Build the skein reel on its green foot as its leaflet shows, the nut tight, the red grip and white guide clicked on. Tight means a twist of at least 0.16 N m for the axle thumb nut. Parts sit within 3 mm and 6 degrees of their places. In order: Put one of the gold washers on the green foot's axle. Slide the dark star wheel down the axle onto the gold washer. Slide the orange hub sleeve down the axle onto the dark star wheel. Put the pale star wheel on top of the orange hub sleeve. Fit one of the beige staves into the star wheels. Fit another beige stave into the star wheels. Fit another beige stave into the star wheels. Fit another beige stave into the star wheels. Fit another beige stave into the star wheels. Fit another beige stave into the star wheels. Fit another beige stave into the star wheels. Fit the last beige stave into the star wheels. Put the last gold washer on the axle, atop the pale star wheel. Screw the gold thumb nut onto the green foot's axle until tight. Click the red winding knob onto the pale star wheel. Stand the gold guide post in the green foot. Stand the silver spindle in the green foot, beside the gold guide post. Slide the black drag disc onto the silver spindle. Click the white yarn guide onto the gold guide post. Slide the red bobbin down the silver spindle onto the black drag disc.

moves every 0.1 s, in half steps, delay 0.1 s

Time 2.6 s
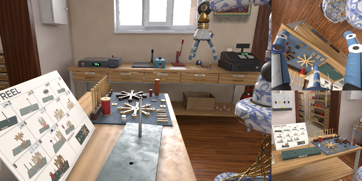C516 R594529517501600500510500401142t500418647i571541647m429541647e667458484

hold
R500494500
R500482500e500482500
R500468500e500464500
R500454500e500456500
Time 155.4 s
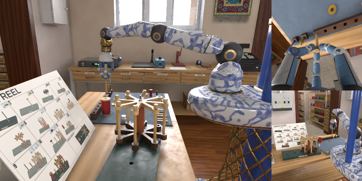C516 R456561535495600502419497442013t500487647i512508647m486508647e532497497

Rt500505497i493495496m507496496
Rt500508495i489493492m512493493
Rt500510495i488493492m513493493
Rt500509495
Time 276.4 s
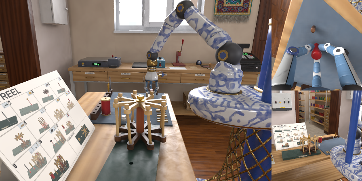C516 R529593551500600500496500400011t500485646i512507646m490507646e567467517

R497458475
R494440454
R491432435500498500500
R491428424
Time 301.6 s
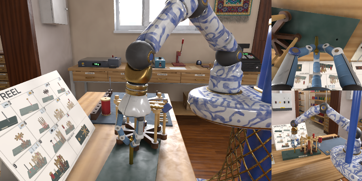C516 R499575372492600500443495418006t500488646i510505646m490505646e550473427

R498508499
R497508501499500497500
R499510502
R500510500
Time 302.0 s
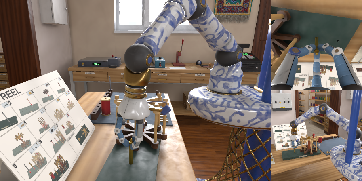C516 R499577372493600500443496418006t500488646i510505646m490505646e549475426

R500510500
R502508501
R502508501
R500498500
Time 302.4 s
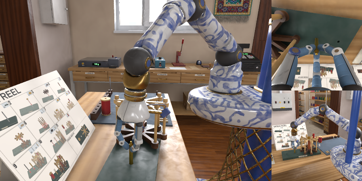C516 R499579372494600500443496418006t500488646i510505646m490505646e549476426

Rt500513493m515492491
hold
hold
hold
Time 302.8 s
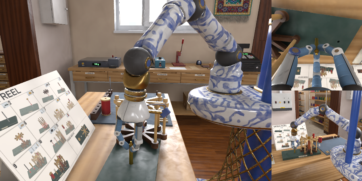C516 R499579372494600500443497418006t500488646i509505646m490505646e549476426

hold
Rt500506497i492495496m508495496
R500500500500502500500t500499500i499500500m501500500
Ri501500500m499500500
Rt500499500i501501500m499501500
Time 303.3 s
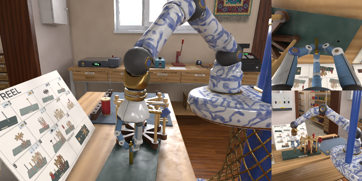C516 R499579372494600500443496418008t500488646i510505647m490506647e549476426

Rt500498499i502501499m498501499
R502496501t500497499i502501499m498501499
R502476501t500492500i507505500m493504500
R500448500500498500500
R500420500
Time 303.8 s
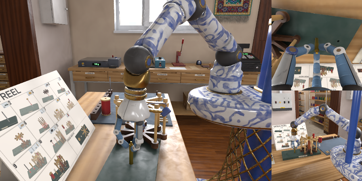C516 R499577372494600500443496418016t500483646i514508646m486508646e549475426

R499402502
R498394511
R495396523500502500500
R490412550500504500500
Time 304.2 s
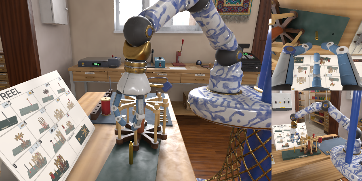C516 R499557373493600500443496418027t500478646i518511647m481511647e554467430

R485434578502506501500
R479460598502508501500
R478480604502508501500
R478492607502508501500
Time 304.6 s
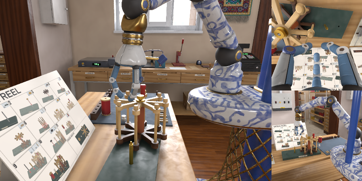C516 R496543385492600500441495420027t500478646i519511647m481511647e558457441

R477496608502508504500
R477498608502508504500
R477500608502508501500
R477500608502510501500
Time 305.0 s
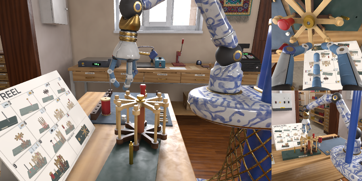C516 R491541412490599501435494424027t500478646i519511647m481511647e562451451

R477500608501510503500
R479498609502508504500
R478500607502508504500
R478500607502508501500
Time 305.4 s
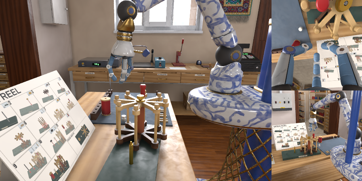C516 R486541435488599502431493428027t500478646i519511647m481511647e564448460

R477500608502508501500
R477500608502508504500
R477498608502508504500
R480498608502508504500
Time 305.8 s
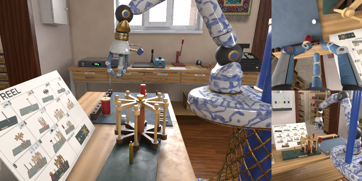C516 R482542456487599504427493432027t500478646i519511647m481511647e564448467

R480500608502508504500
R478500607502508504500
R477502608503510502500
R476506610503510502500
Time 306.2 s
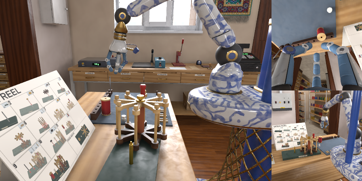C516 R477542482485599505423491437027t500478646i519511647m481511647e562450475

R478510607501508503500
R480512608501508503500
R478516607502508504500
R478522607504508505500
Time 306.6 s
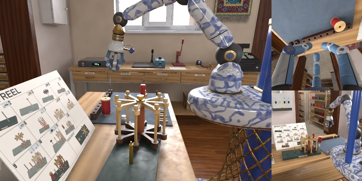C516 R472543506484598507419491442027t500478646i519511647m481511647e557455484

R479524605502508504500
R479528602502508504500
R479530602502508504500
R479532602502508504500
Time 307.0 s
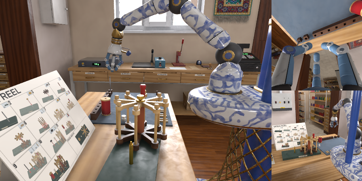C516 R468549529482598509416490447027t500478646i519511647m481511647e551464494

R479534602502508504500
R480534601502508504500
R480532596504508505500
R483530577
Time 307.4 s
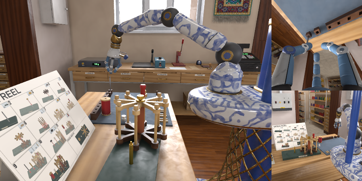C516 R463556551482598511413489452027t500478646i519511647m481511647e545480506

R489524552503504502500
R493512526
hold
hold
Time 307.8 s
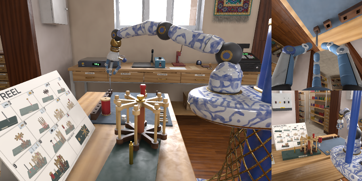C516 R461561563481597513412489455027t500478646i519511647m481511647e542494512

R498500499
hold
R500500500
R500502500t500502500i498498500m503499500
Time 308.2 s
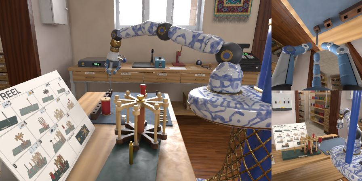C516 R461561564480597513412489455027t500478646i519511647m481511647e542494512

R496516502t500504500i496497500m504498500
R492532505i496497500m504498500
R490538505t500504501i495497500m504497500
R491536504t500504501i495497500m504497500
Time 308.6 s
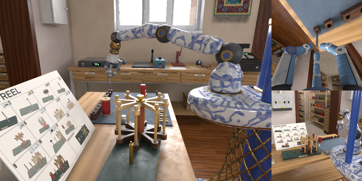C516 R460566564481597513412489455019t500482646i515509647m485509647e541498512

R494522501t500505500i495497500m505497500
Rt500506500i495497500m505498500
Rt500506500i495497500m505497500
Rt500505500i495497500m505497500
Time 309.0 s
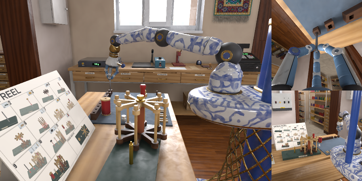C516 R459569564481597513412489455007t500488647i510505647m490506647e540503513

Rt500503499i496498498m503498498
Rt500507495i490494493m510494493
Rt500512493i485491489m515491489
Rt500513492i483490488m517490488
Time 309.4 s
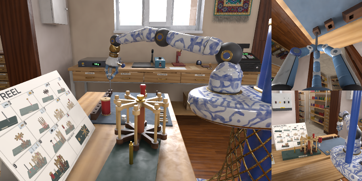C516 R459569565480597514412489455004t500489647i508505647m491505647e540502513

Ri484491489m516491489
hold
R500498500
R503486499498500499500
R507474497497500498500
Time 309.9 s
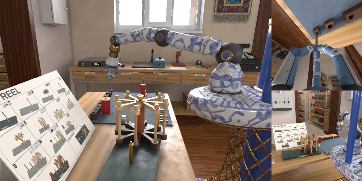C516 R459569564481597513412489455002t500490646i507504646m492505646e540503513

R512468491496500495500
R516468489497500493500
R512470491
R508470495
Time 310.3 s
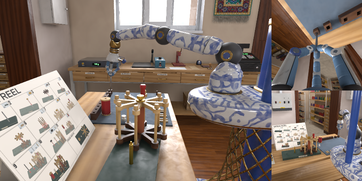C516 R461563563483598511411490455002t500490646i507504646m492505646e540500512

R504482498498500499500
hold
hold
hold
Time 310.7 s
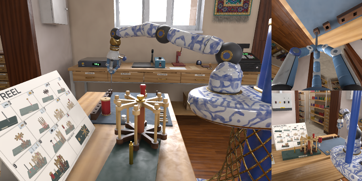C516 R462559562484598510411491455002t500490646i507504646m492505646e541498512

R504484482500496500500i485490489m515491490
R508468458500492500500
R513456430500488500500
R516452411498484499500
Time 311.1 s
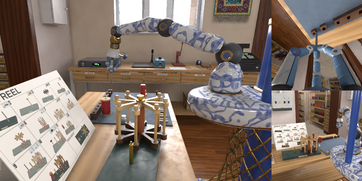C516 R463556558484598510413490452002t500490646i508504646m492505646e542490510

R516452402499482497500
R517452400499480497500
R517452397498480499500
R517452397498480499500
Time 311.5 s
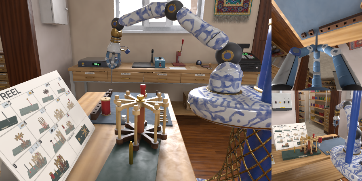C516 R466545535483598508421491440002t500490646i508504646m492505646e549470500

R517454397498482496500
R515454396498482496500
R515454396499480497500
R517454397499480497500
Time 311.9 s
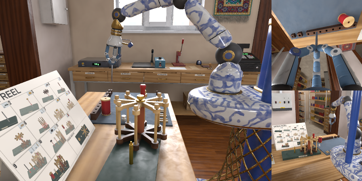C516 R470535513483598505430491429002t500490646i508504646m492505646e556458489

R517454397497480498500m514491491
R516454399497482498500
R516456399499482497500
R515458396499480497500
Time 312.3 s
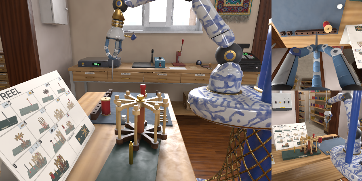C516 R473525490483599502441492420002t500490646i508504646m492504646e563450481

R516464395498480499500
R516468395498480499500
R517474393499480497500
R517478390499480497500
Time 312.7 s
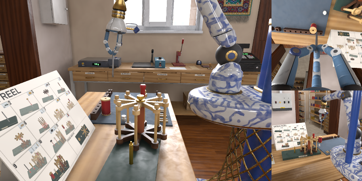C516 R477518467484599500454492412002t500490646i508504646m492504646e567447474

R518486388498478499500
R519490390498478499500
R518496391498480499500
R517498390499480497500
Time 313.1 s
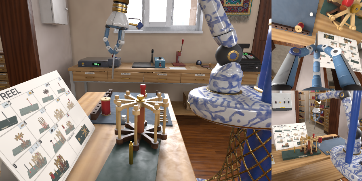C516 R480515446485599498466493406002t500490646i507504646m492505646e568446467

R518500388499478497500
R518500388500478500500
R519500390500480500500
R519500390498480499500
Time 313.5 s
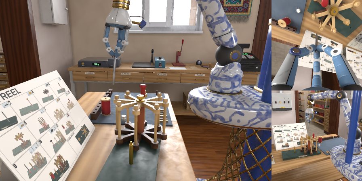C516 R484515419486599496483493402002t500490646i507504646m492505646e565448460

R517506390498480499500
R518512391500480500500
R517524393500480500500i486490490m514490490
R517536397498480499500
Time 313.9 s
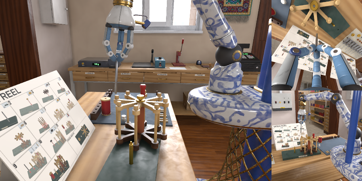C516 R487517398488599494496494400002t500490646i507504646m492505646e560453451

R515550404498482499500
R514562410499482502500
R513574419499484502500
R512582427500486500500
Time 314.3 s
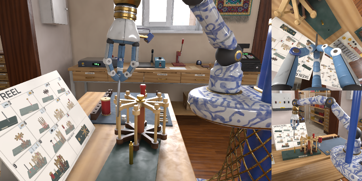C516 R491529375490599493512494401002t500490646i507504646m492504646e554461439

R511588434500488500500
R509592437497488501500
R509592440497488501500
R509588444499490502500
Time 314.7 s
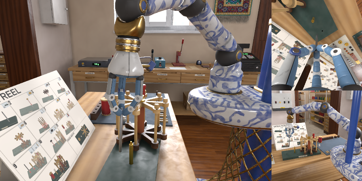C516 R493546362491599492520494402002t500490646i507504646m492504646e550472429

R508574458499492502500
R504554474
R500528488499498502500t500513493i487490491
hold
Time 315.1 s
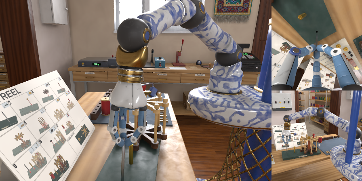C516 R495563352491599492526494404002t500490646i507504646m492504646e547482421

hold
hold
hold
hold
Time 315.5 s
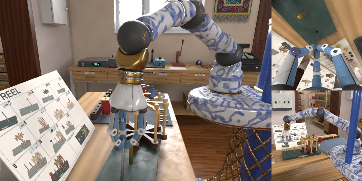C516 R495563352491599491526494404002t500490646i507504646m492504646e547483421

R502500504
R506502506
R507504507
R505504508
R504506505
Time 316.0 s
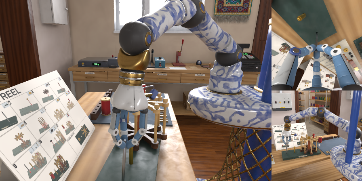C516 R496564352491599491526494404002t500490646i507504646m492504646e548481422

R502508501
R500508500501500498500
R498508499504500498500
R496508495505500496500
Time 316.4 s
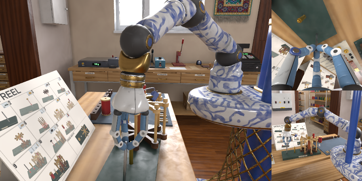C516 R496565353491599491526494404002t500490646i507504646m492504646e547482422

R496508495505500496500
R498508496504500498500
R498508496503500499500
R499510497
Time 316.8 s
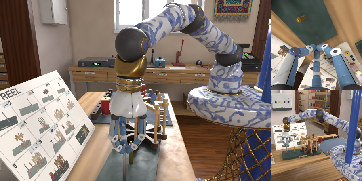C516 R495567352494600495526497404002t500490646i507504646m492504646e547487419

R498508499
R500508500
R500508500
R500500500t500514493i488490492m513489491
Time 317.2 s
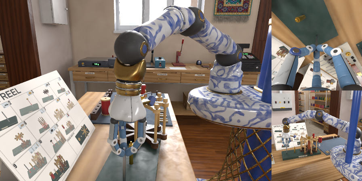C516 R495569352494600496526497403002t500490646i507504646m492504646e546488418

hold
R500500500
hold
hold
hold
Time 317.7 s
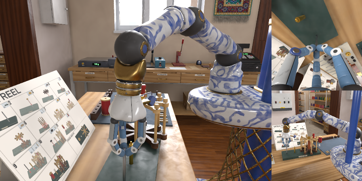C516 R495569352494600496526497403002t500490646i507503646m492504646e546488418

Rt500513493i489491493m512491492
Rt500506497i495496497m506496497
R502500501501502498500t500499500i501500500m499500500
Rt500499500m499500500
R500502500500500500500t500499500i501501500m499501500
R500498500t500498500i502501500m498501500
R499480502t500496500i503502500m497502500
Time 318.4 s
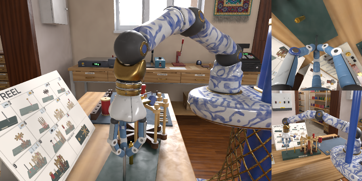C516 R495569352495600496525498403006t500487647i509504646m490505647e546489418

R500460500500498500500t500494500i506504500m495503500
R500452500t500496500
R500456500m497502500
R500474500
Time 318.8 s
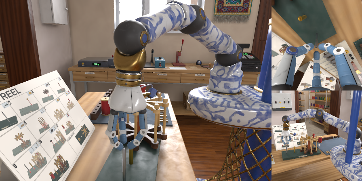C516 R495563352494600496526498404017t500482647i514508646m486508647e547486418

hold
hold
hold
hold
B500506500
